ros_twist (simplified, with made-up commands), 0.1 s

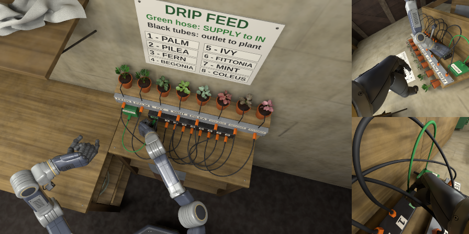R 731 161 849, 83 -16 -54, -2 95 -31, 0, tips 20 39 124, 16 60 125, 6 45 62, -10 43 55, -22 42 50. L 513 324 1122, 97 0 -26, -1 100 -1, 32, tips 15 -14 124, 15 -79 125, 6 -44 74, -10 -40 66, -22 -39 60. Base. Camera 345 -47 1985, 36 9 -93, 25 -97 1

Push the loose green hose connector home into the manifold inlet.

right_twist: {linear: {x: 0.002, y: -0.004, z: -0.003}, angular: {x: 0.00, y: 0.00, z: 0.00}}
right_gripper: {position: 0.000}
right_thumb: {thumb_x: 0.000, thumb_y: -0.122, thumb_z: 0.040}
right_index: {index_x: -0.020, index_y: 0.120, index_z: 0.041}
right_middle: {middle_x: 0.000, middle_y: 0.000, middle_z: 0.000}
right_ring: {ring_x: 0.000, ring_y: 0.000, ring_z: 0.000}
right_little: {little_x: 0.000, little_y: 0.000, little_z: 0.000}
left_twist: {linear: {x: 0.000, y: 0.000, z: 0.000}, angular: {x: 0.00, y: 0.00, z: 0.00}}
left_gripper: {position: 0.032}
left_thumb: {thumb_x: 0.000, thumb_y: 0.000, thumb_z: 0.000}
left_index: {index_x: 0.000, index_y: 0.000, index_z: 0.000}
left_middle: {middle_x: 0.000, middle_y: 0.000, middle_z: 0.000}
left_ring: {ring_x: 0.000, ring_y: 0.000, ring_z: 0.000}
left_little: {little_x: 0.000, little_y: 0.000, little_z: 0.000}
cmd_vel: {linear: {x: 0.000, y: 0.000}, angular: {z: 0.00}}
